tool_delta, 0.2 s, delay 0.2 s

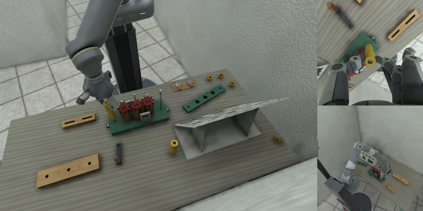R -231 587 408, -5 100 4, -84 -6 53, 25, tips 0 -26 175, 30 102 174, 0 23 178, -30 94 176. Base. Camera 781, 0 83 56, 100 0 0

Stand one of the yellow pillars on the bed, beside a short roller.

R501498538501500500485t500510497i500506496m500484494r500500500 B500500500
